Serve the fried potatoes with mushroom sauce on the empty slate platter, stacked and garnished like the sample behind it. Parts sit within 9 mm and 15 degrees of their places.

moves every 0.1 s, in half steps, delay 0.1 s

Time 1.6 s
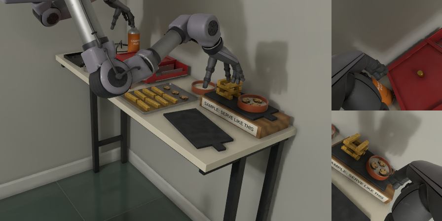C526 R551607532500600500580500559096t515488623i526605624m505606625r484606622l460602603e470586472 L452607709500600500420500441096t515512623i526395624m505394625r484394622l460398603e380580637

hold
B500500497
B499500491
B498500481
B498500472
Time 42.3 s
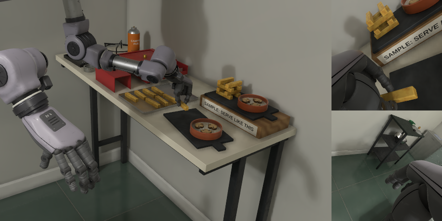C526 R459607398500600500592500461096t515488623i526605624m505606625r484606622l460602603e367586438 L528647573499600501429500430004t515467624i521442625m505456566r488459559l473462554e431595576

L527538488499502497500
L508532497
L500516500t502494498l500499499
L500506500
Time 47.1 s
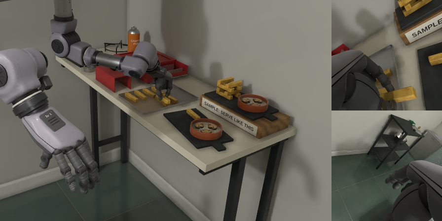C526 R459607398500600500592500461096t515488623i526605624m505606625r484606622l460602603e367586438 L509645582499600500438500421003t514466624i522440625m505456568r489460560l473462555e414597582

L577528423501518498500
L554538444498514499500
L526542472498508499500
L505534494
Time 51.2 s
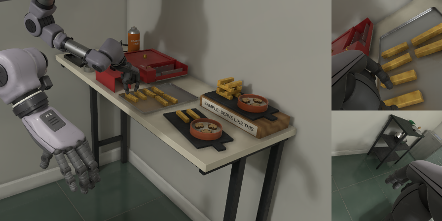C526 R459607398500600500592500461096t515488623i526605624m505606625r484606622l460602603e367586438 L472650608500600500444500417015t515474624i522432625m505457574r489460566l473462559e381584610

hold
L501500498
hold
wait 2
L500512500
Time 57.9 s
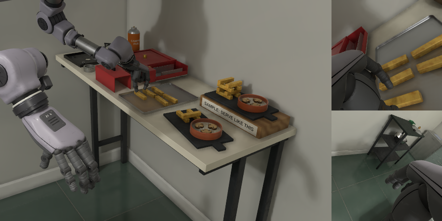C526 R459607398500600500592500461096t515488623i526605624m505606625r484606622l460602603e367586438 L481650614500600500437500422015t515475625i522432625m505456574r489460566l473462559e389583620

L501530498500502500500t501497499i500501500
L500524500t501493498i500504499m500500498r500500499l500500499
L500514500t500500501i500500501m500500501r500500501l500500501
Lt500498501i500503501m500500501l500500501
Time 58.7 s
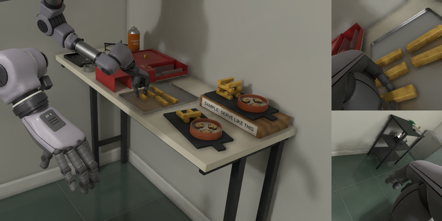C526 R459607398500600500592500461096t515488623i526605624m505606625r484606622l460602603e367586438 L481656614500600500436500423006t515468625i522439626m505456574r489460567l473462560e390585617

Lt500494498i499507497m500500497r500500497l500500498
L500496500t501494498l500500497
L504478495500504500500t501492498i499507498m500500497r500500497
L514458489500514500500m500500497r500500497l500500498
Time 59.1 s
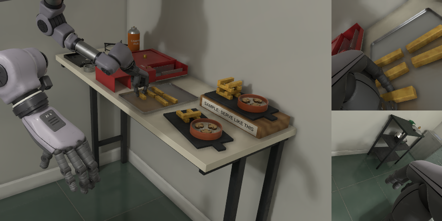C526 R459607398500600500592500461096t515488623i526605624m505606625r484606622l460602603e367586438 L481656614500600500436500423003t514467624i521441625m505456572r489460564l473462558e390585618

L537454468500536500500m500500497r500500497l500500498
L559460448499558502500
L570468438500570500500m500500497r500499498l500499498
L572474438498572499500
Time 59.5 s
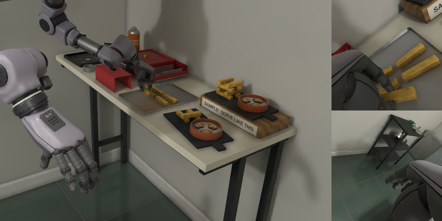C526 R459607398500600500592500461096t515488623i526605624m505606625r484606622l460602603e367586438 L489647608500600500419500442003t514466624i521441626m505456569r489460561l473462555e392585620

L570480438498572499500
L572486438500572500500
L573492437500574500500
L574496435498574499500
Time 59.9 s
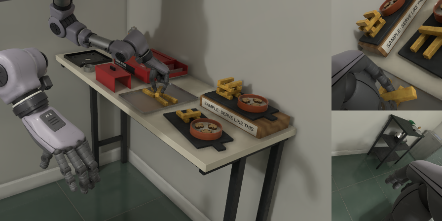C526 R459607398500600500592500461096t515488623i526605624m505606625r484606622l460602603e367586438 L504643594500600501400500491003t514466624i521441626m505456566r488459559l473461554e403587620

L572502438497572501500
L573506437497574501500
L570512439498570499500
L562518447498562499500
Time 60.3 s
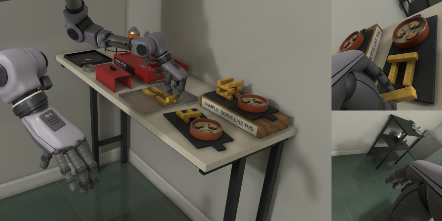C526 R459607398500600500592500461096t515488623i526605624m505606625r484606622l460602603e367586438 L520643580500600501411500545003t514466624i521441626m505456566r488459559l473461554e421590616

L542528462500542500500
L523534478500524500500
L506530492t503493499r500499499
L501518498
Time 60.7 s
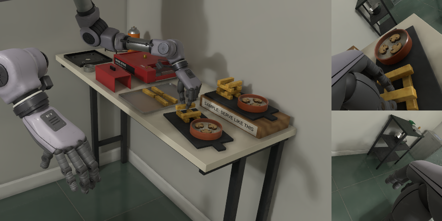C526 R460607398500600500592500461096t515488623i526605624m505606625r484606622l460602603e367586438 L529649572500600500430500572003t514466624i521441626m505456566r488459559l473461554e436590608

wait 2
Lt501495498i499506498
Lt500498499i500502499
Lt500501500i500499500
hold
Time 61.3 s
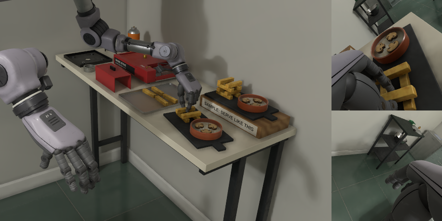C526 R459607398500600500592500461096t515488623i526605624m505606625r484606622l460602603e367586438 L529651572500600500431500572004t515467625i521441626m505456566r488458559l473461554e436591606

Lt500501500i500499500
L500498500t500501500i500499500
L500490500t500503500i500497500
L499482502500498500500t501506500i501494500m500500502r500501502l500500502
L494472508500488500500t501506500i501493500m500500505r500501505l500501503
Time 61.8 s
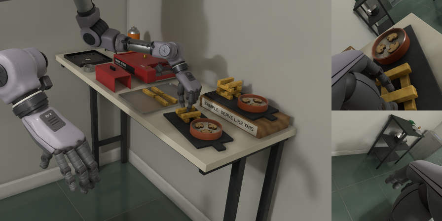C526 R459607398500600500592500461096t515488623i526605624m505606625r484606622l460602603e367586438 L529650572500600500431500572008t515470625i522438626m505456567r488458559l473461554e436591607

L488466517500476500500t500504500m500500506r500501505l500501504
L475472530500454500500i500498500m500500505r500501504l500501503
L466484541500434500500r500501503l500500502
L459496547500424500500
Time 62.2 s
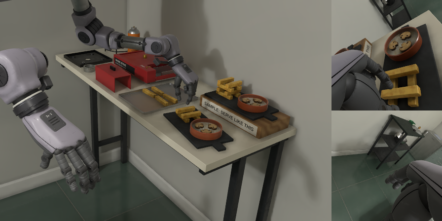C526 R460607398500600500592500461096t515488623i526605624m505606625r484606622l460602603e367586438 L526643577500600500415500552016t515475625i522432626m505457573r489460564l473463558e430590611

L460500548500424500500m500500501l500500501
L460504550500422500500i500501499
L460510550500422500500
L460514548502422501500
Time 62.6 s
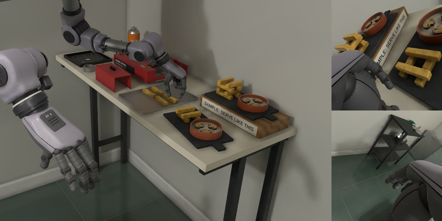C526 R459607398500600500592500461096t515488623i526605624m505606625r484606622l460602603e367586438 L517644587500600499400500499016t515475625i522433626m505457574r489460566l473463559e416592611

L460518550502422501500
L460522550503422499500
L460526548502426501500
L467524538502438501500
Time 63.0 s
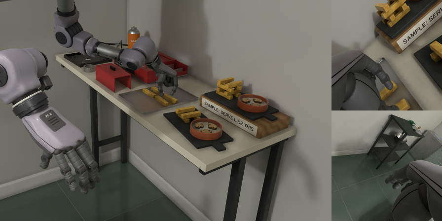C526 R459607398500600500592500461096t515488623i526605624m505606625r484606622l460602603e367586438 L509647598500600500417500445016t515475625i522433625m505457574r489460566l473463559e410593607

L479516526502458501500
L489510515502478501500
hold
hold
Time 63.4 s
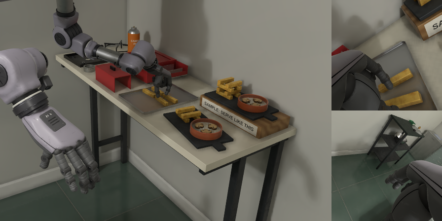C526 R459607398500600500592500461096t515488623i526605624m505606625r484606622l460602603e367586438 L505650603500600500434500425016t515475625i522433625m505457574r489460566l473463559e409593605

hold
L499514497
L498528499t500497499
L500530500
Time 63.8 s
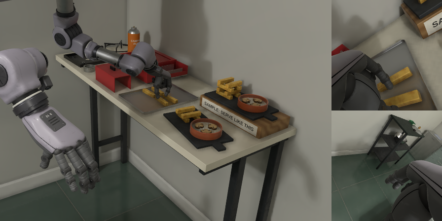C526 R459607398500600500592500461096t515488623i526605624m505606625r484606622l460602603e367586438 L505652602500600500434500425015t515475625i522433625m505457574r489460566l473463559e409594604

L502524501t501493498i500504499m500500498r500500498l500500499
L500512500t500498500i500502500m500499500r500500501l500500501
Lt500496501i500504501m500500501r500500501l500500501
L500500500t499494501i499506501m500500501
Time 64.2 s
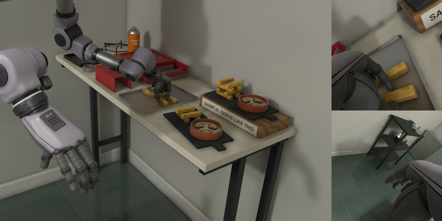C526 R459607398500600500592500461096t515488623i526605624m505606625r484606622l460602603e367586438 L505656602500600500434500425010t515470624i522435625m505456574r489460566l473463560e410594603

Lt500497500i500504500
Lt500496500i500506500l500500499
Lt501497499i500504499r500500499
Lt501494498i500506498m500500497r500500497l500500497
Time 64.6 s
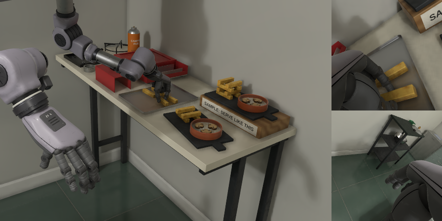C526 R459607398500600500592500461096t515488623i526605624m505606625r484606622l460602603e367586438 L505656602500600500434500425004t515467625i522440626m505456574r489460566l473463560e410594603

L500496500
L503472497t501492498i500507498m500500497r500500497l500500497
L512446488m500500497r500500497
L541436459500502500500t501493499m500500497r500500497l500500498
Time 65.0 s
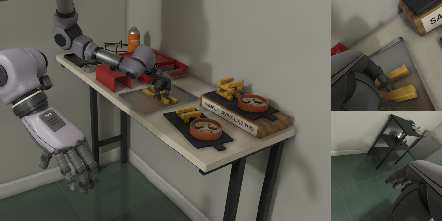C526 R459607398500600500592500461096t515488623i526605624m505606625r484606622l460602603e367586438 L505652602500600500434500425002t515466624i522440626m505456571r489460563l473463556e410594603

L570442429500506500500m500500497r500499498l500499498
L589454407500508500500
L590472405499508502500
L589490407500508500500m500500498r500499499l500499499
